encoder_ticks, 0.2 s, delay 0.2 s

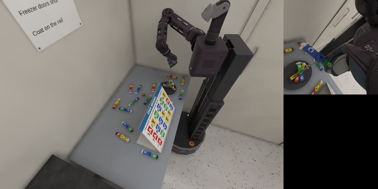R joints 117 39 -123 135 133 -73 -109, 242 -122 1084, 0 0 -100, -100 -5 0, 14, tips 13 24 104, 20 51 105, 5 51 105, -8 35 47, -18 35 43. Torso joints 759. Base. Camera 342 791 1752, 12 -64 -76, -99 -13 -5
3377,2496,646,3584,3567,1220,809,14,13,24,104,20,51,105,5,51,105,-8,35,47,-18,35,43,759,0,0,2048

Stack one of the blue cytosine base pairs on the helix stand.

3357,2489,635,3583,3542,1234,808,0,14,42,99,19,43,102,5,42,102,-9,34,48,-18,35,43,759,0,0,2048
